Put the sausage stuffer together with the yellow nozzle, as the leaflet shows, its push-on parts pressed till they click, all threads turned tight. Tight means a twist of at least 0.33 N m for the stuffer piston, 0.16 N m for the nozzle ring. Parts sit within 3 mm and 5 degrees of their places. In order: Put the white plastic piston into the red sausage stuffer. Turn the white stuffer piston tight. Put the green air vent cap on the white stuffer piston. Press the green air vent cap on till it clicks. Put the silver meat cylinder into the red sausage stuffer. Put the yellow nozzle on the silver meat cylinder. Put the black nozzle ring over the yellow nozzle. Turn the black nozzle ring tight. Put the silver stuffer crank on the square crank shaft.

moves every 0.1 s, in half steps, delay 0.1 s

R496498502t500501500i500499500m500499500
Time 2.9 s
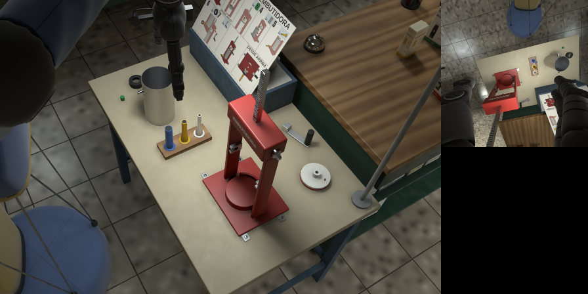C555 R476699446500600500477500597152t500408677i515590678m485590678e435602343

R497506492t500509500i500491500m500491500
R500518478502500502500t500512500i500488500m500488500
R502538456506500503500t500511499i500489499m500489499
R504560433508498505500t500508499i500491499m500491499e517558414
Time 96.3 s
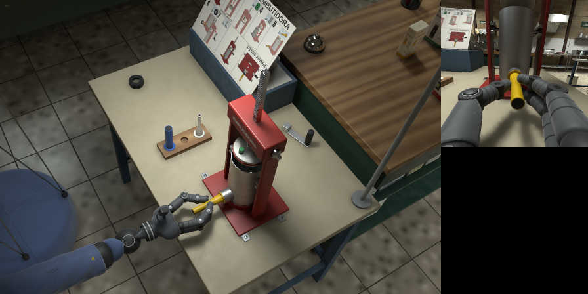C555 R500833426588499548548501412010t500482676i515515677m485515677e368765322

Rt500482500i500519500m500519500
Rt500477500i500523500m500524500
Rt500480500i500521500m500520500
hold
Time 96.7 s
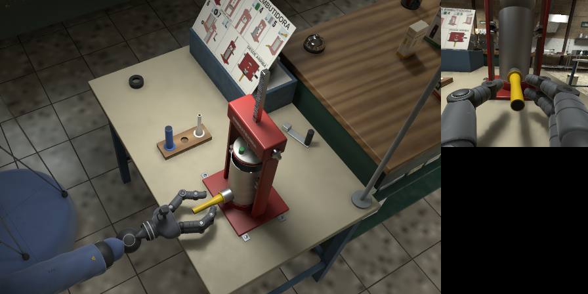C555 R500833426588499548548501412050t500463676i515535678m485536678e368765322

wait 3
Ri500500501
hold
hold
R490496497
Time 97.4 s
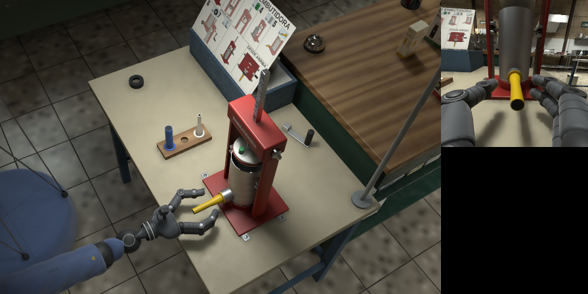C555 R500833426588499548548501412065t500456676i515544678m485543678e368765322

R475496486
R453494470498500500500e472482474
R430492454496500500500e454472460
R418486455486498501500e443456449
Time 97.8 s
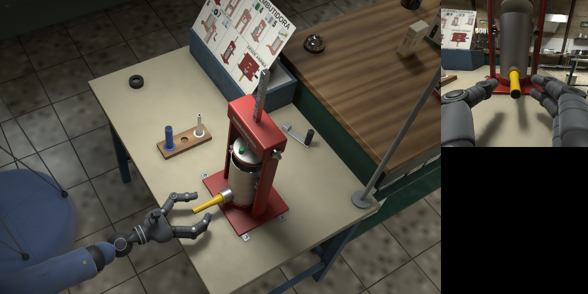C555 R493833421588500548548500412065t500456676i515543678m485543678e364762319

R417476471466496503500e443434445
R424466501446492505500e451414446
R427462537428486508500e464410457
R425466565418482509500e483420471
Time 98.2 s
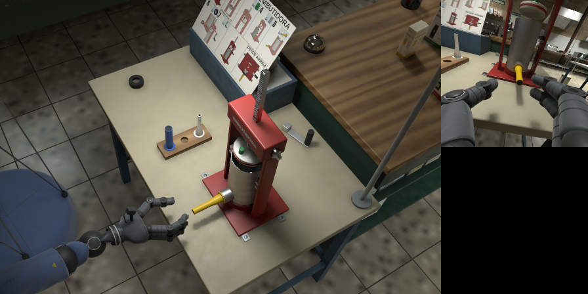C555 R475828418586519548551476417065t500455676i515543678m485543678e352748307

R421472583421476511500e509436489
R424480595427472512500e537456507
R427486601435470512500e569466528
R435490600443470513500
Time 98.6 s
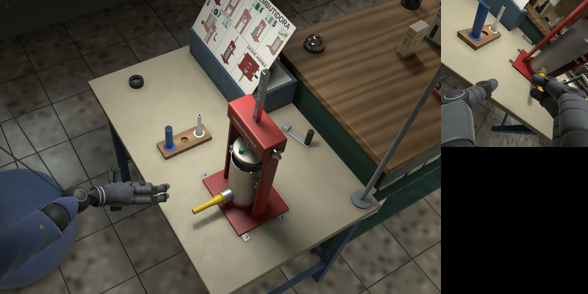C555 R458824437575551541566442452066t500455676i515543678m485543678e353736305

R444492595453474512500
R452494591459476512500e623468573
R459496584465476511500e626462585
R467496577471478511500e619466592
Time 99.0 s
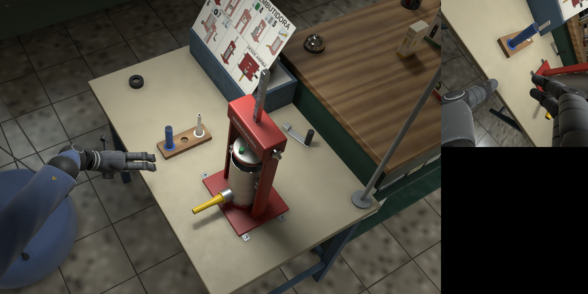C555 R447824457563570535577437486066t500455676i515543678m485543678e376731316

R466498575473482510500e618472604
R468498575473482510500e621462616
R473496579475480510500e612452631
R473498581475480510500e606454637
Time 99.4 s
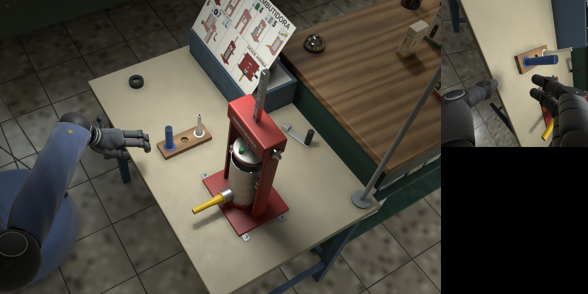C555 R440824473553580530581443510066t500455676i515543678m485543678e402724337

R473498581475480510500e595452644
R473498585475480510500e587456649
R474498591477478512500e571462644
R475498599477476512500e561468647
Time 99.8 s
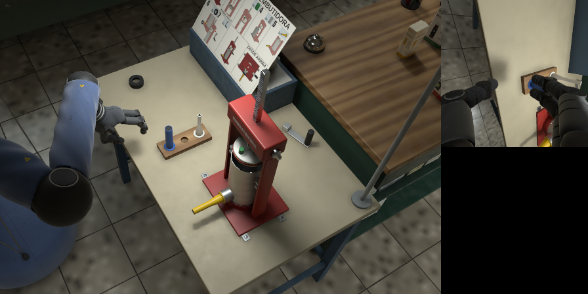C555 R435825490542588524582452532066t500455676i515543678m485543678e424715367

R477498604477474512500e551470650
R478498614477472514500
R478498620477472516500
R483498624479470516500e521490649
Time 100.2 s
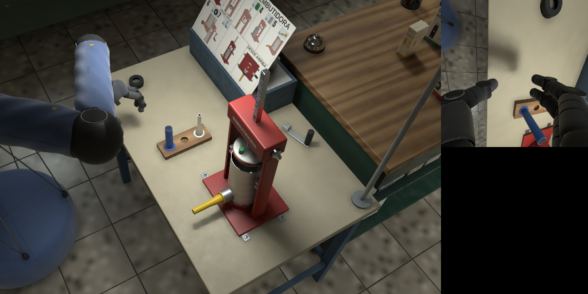C555 R431825514528595516577468555066t500455676i515543678m485543678e436709400

R487498626481470516500e508490642
R489496625483470516500e502498636
R493496623485470515500e494500635
R499492621487472515500e487480630
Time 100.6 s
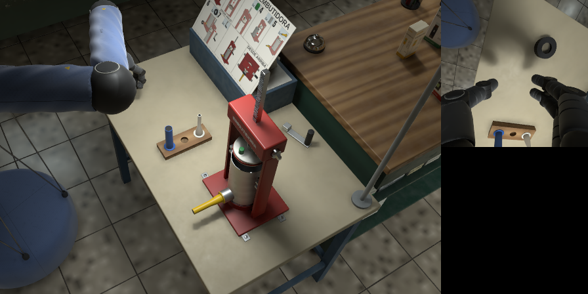C555 R429825541513599506565487575066t500455676i515543678m485543678e440707434

R500498616489474515500e479482628
R502496596493480513500e477480606
R502494566497486508500e479470578
R501496534498492504500e486474545
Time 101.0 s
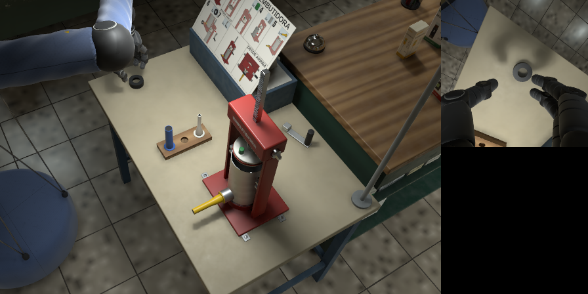C555 R430825564501600500551500586066t500455676i515543678m485543678e436702462

R499498510e495492514
Re500500500
hold
hold
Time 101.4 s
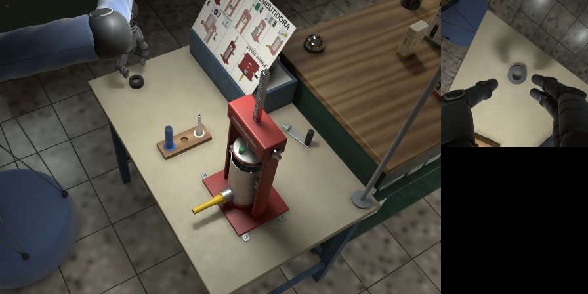C555 R430825567499600499549501587066t500455676i515543678m485543678e435698469

hold
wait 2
R500500498
hold
R498498500
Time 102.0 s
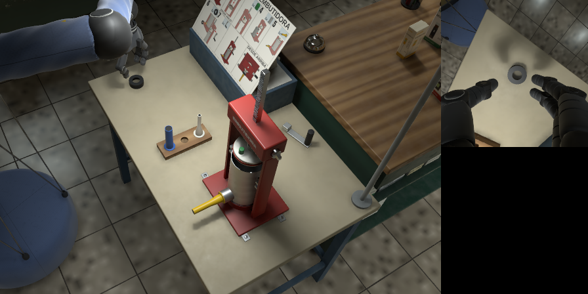C555 R430825567499600499549501587066t500455676i515543678m485543678e435698468

hold
R498504502
R500532504
R500558504502500498500
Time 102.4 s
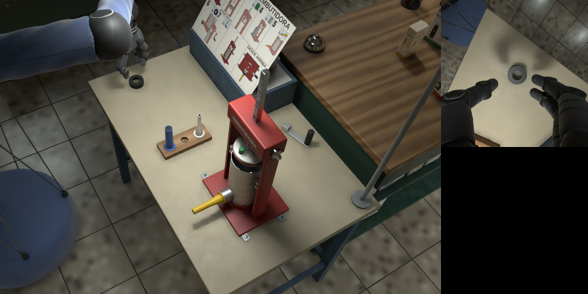C555 R430827567499600499549501587066t500455676i515543678m485543678e435699468

R500562504
R500554504e497532512
R498546502e497530510
R496534502e500530504
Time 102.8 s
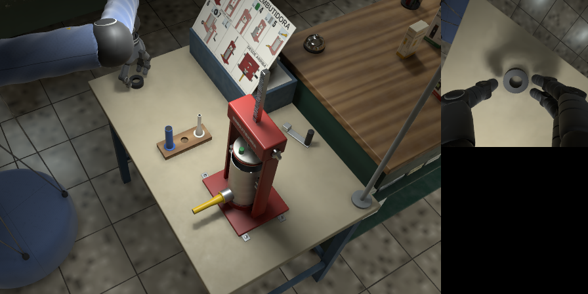C555 R431840568500600500549500587066t500455676i515543678m485543678e435707471

R498518500
hold
hold
R498498498t500501501i500499500
Rt500509501i500491500m500491501
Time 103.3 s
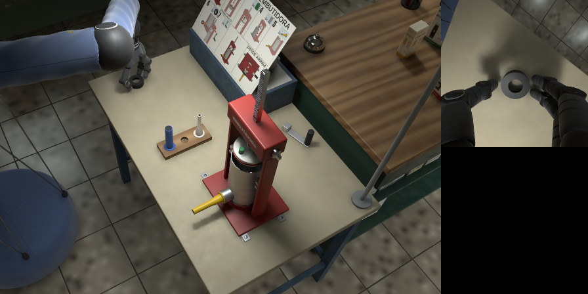C555 R431844568500600500549500587066t500455676i515543678m485543678e434711471

Rt500512500i500488500m500489501
Rt500513500i500488500m500488501
Rt500502500i500497500m500497500
Rt500506498i500496498m500497498
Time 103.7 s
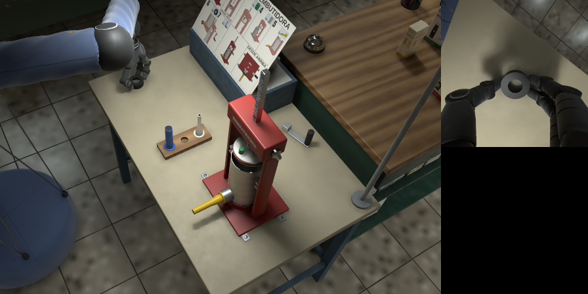C555 R431844568500600500549500587051t500463678i515536679m485536679e435711471

R498500500500498500500t500512496i500492497m500493497
Rt500516495i500489497m500489497
hold
Ri500488498
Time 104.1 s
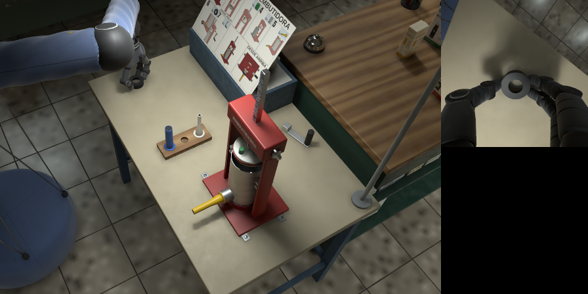C555 R431844568500600500548500588050t500464676i515536678m485536678e435711471

R498494500
R498476500
R498454498
R498434498e501458492
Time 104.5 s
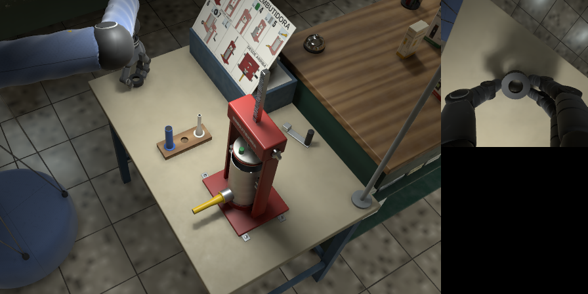C555 R431841568500600500548500588049t500464676i515536678m485536678e435710471

R498424500e499450494
R498450500
R498484500
hold
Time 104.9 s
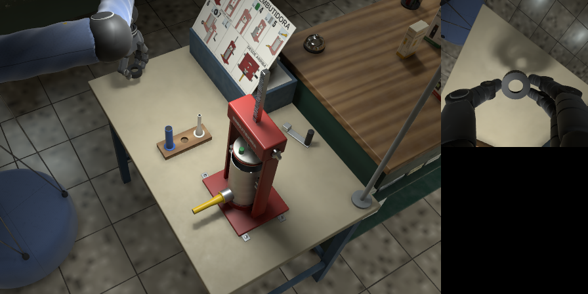C555 R431829568501600500548499588049t500464676i515536678m485536678e435701469

hold
R498498482502506498500
R496498458503510494500
R497498426507516489500
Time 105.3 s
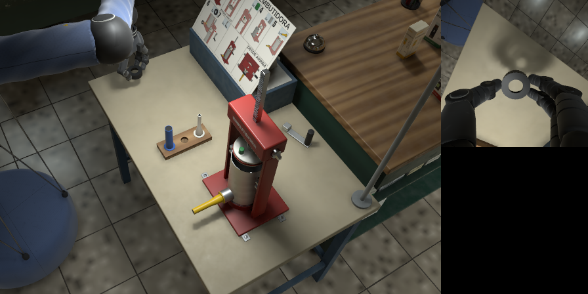C555 R431829565502600501551498586049t500464676i515536678m485536678e435701467

R497500400509524487500e523498392
R500500386511528487500e519496378
R504498383513528487500e515504370
R508498381515528487500e508504363
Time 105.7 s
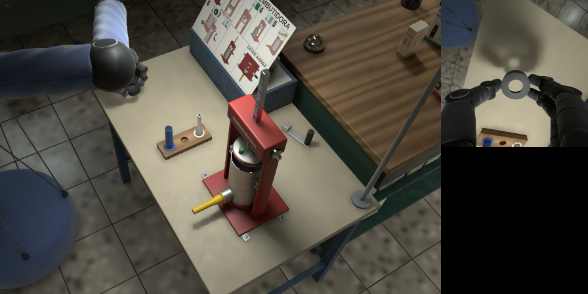C555 R430829543513599507565486575049t500464676i515536678m485536678e439700445

R510498381515530487500e501508357
R514498380517530486500e493514358
R518498382517530486500e483510349
R518498388517528488500e475516354
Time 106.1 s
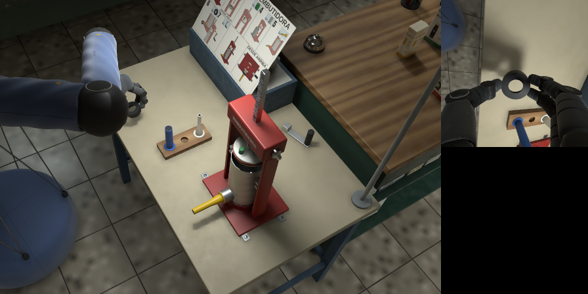C555 R433829516526595516577469555049t500464676i515536678m485536678e438701413

R521494396517526490500e468502360
R521498402517524490500e457506359
R522496406519524490500e449522352
R522498410519524490500e437534351
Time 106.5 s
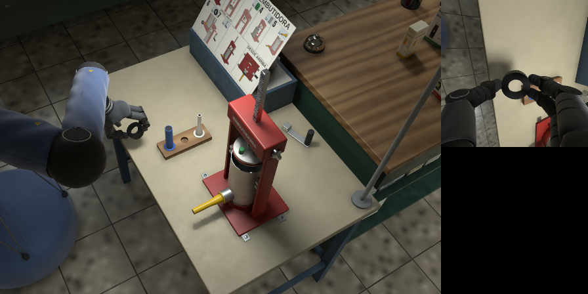C555 R437829492538590522583456534049t500464676i515536678m485536678e430702382

R525496416519522492500e427540352
R527496419519520492500e417538357
R525498421519520492500e408542364
R527496423521520492500e396546365
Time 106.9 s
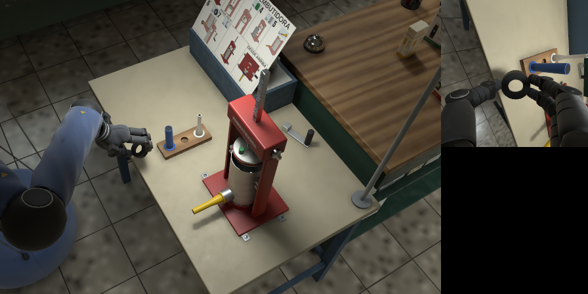C555 R443828473548583528584448512049t500464676i515536678m485536678e414709352

R528500425523520492500e390544373
R531498423525520492500
R535498421528520494500
R539500416530520493500e375538403
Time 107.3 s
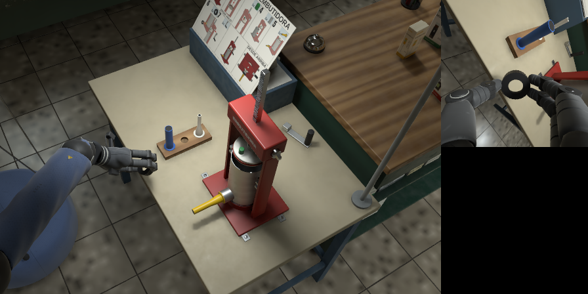C555 R449828455557575533582443489049t500464676i515536678m485536678e391718326

R548500409535524491500e374536413
R555502401543528490500e377536427
R561508398549528490500e393536443
R566512404553526489500e418538463
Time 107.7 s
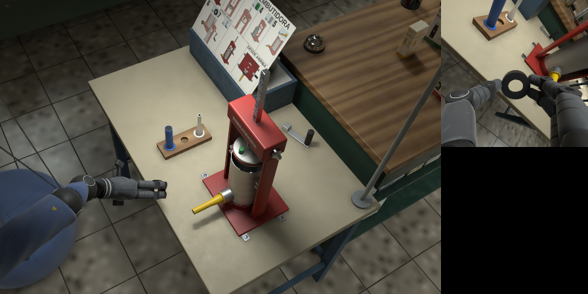C555 R460829434568562540573447457049t500464676i515536678m485536678e365725309

R569518414559526491500e448542480
R568522426559524491500e478550498
R552520447549518492500e497546506
R531512469536512493500
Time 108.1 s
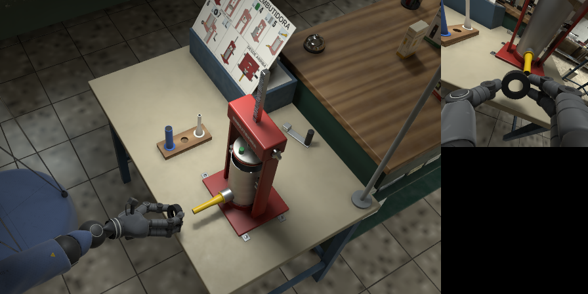C555 R475833415579539547559467426049t500464676i515536678m485536678e353733305

R515504491518506496500
R504500502506502497500
hold
hold
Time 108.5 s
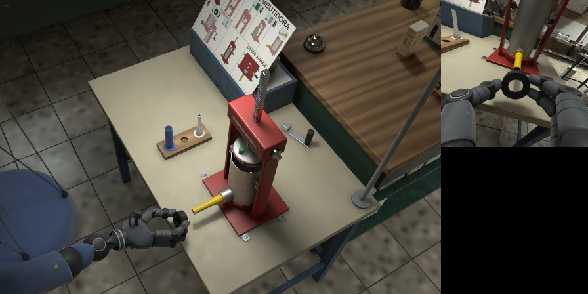C555 R478834412582531548556475421049t500464676i515536678m485536678e354737305

hold
hold
R500496504
hold
R498496504
